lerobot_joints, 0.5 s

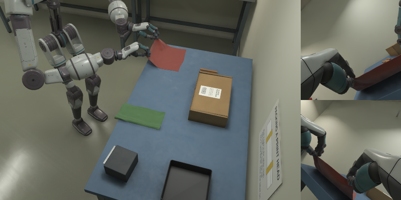R joints 36 26 -65 110 -33 -16 65, 545 210 921, 48 61 -62, 38 50 78, 0, tips 25 61 148, 30 74 156, 6 69 155. L joints -17 48 -15 130 -61 -65 97, 473 397 924, 69 35 -63, -56 -28 -78, 0, tips 23 -57 150, 30 -73 156, 6 -69 155. Torso joints 545. Base. Camera 1405 -814 1939, -43 53 -74, 78 62 0
{"right_j1.pos": 36.4, "right_j2.pos": 26.4, "right_j3.pos": -65.1, "right_j4.pos": 109.7, "right_j5.pos": -32.8, "right_j6.pos": -16.0, "right_j7.pos": 64.6, "right_grip.pos": 0, "right_thumb_x.pos": 24.5, "right_thumb_y.pos": 61.3, "right_thumb_z.pos": 148.0, "right_index_x.pos": 29.8, "right_index_y.pos": 73.5, "right_index_z.pos": 156.1, "right_middle_x.pos": 6.0, "right_middle_y.pos": 69.3, "right_middle_z.pos": 155.0, "left_j1.pos": -17.3, "left_j2.pos": 48.3, "left_j3.pos": -15.4, "left_j4.pos": 130.4, "left_j5.pos": -61.0, "left_j6.pos": -65.2, "left_j7.pos": 96.7, "left_grip.pos": 0, "left_thumb_x.pos": 22.5, "left_thumb_y.pos": -57.2, "left_thumb_z.pos": 149.5, "left_index_x.pos": 30.0, "left_index_y.pos": -72.9, "left_index_z.pos": 155.7, "left_middle_x.pos": 5.7, "left_middle_y.pos": -69.3, "left_middle_z.pos": 154.9, "t1.pos": 544.7, "forward.pos": 0.0, "left.pos": 0.0, "turn_left.pos": 0.0}

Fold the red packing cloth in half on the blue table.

{"right_j1.pos": 40.5, "right_j2.pos": 25.8, "right_j3.pos": -65.6, "right_j4.pos": 110.1, "right_j5.pos": -29.7, "right_j6.pos": -17.4, "right_j7.pos": 64.7, "right_grip.pos": 0, "right_thumb_x.pos": 25.8, "right_thumb_y.pos": 65.7, "right_thumb_z.pos": 146.3, "right_index_x.pos": 29.5, "right_index_y.pos": 68.4, "right_index_z.pos": 154.7, "right_middle_x.pos": 6.0, "right_middle_y.pos": 68.1, "right_middle_z.pos": 154.5, "left_j1.pos": -15.1, "left_j2.pos": 50.4, "left_j3.pos": -13.4, "left_j4.pos": 132.3, "left_j5.pos": -57.0, "left_j6.pos": -65.8, "left_j7.pos": 94.3, "left_grip.pos": 0, "left_thumb_x.pos": 25.0, "left_thumb_y.pos": -66.2, "left_thumb_z.pos": 146.1, "left_index_x.pos": 30.1, "left_index_y.pos": -67.8, "left_index_z.pos": 154.8, "left_middle_x.pos": 5.9, "left_middle_y.pos": -68.7, "left_middle_z.pos": 154.4, "t1.pos": 544.7, "forward.pos": 0.0, "left.pos": -0.1, "turn_left.pos": 0.0}
